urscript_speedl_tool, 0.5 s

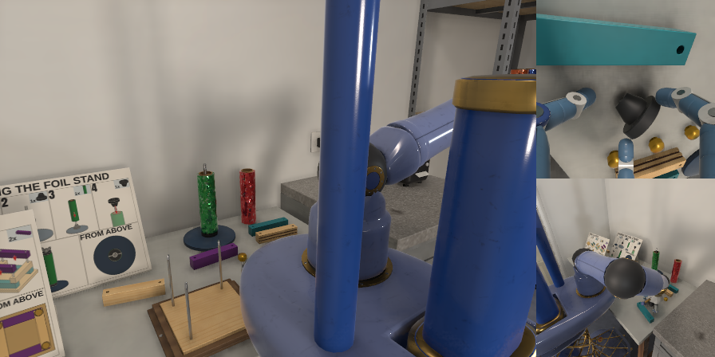R 152 504 908, -33 94 2, -94 -33 9, 70, tips 0 -43 147, 37 22 146, -37 22 146. Base. Camera 538, 0 30 95, 100 1 0

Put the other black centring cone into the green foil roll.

speedl(in_tool([0.001, 0.000, -0.004, 0.25, 0.01, 0.04]), a=5)
rq_move(119)
set_thumb([0.000, 0.000, 0.000])
set_index([0.000, 0.000, 0.000])
set_middle([0.000, 0.000, 0.000])
set_base([0.000, 0.000, 0.000])
